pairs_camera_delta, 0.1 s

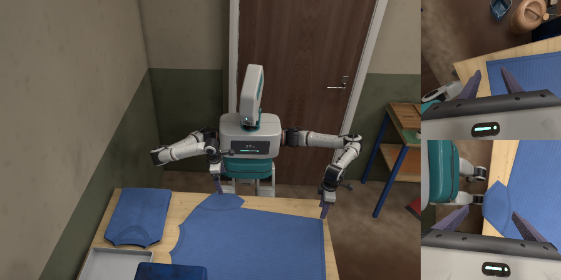R 58 212 1714, 21 71 67, -11 70 -70, 128. L 540 340 1615, 3 77 63, -20 62 -76, 59. Base. Camera 1387, -3 -77 -63

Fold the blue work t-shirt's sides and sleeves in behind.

R: position x=+10 y=+1 z=+5 rotation rx=-1.6 ry=-1.8 rz=+5.4 | L: position x=+0 y=+0 z=+0
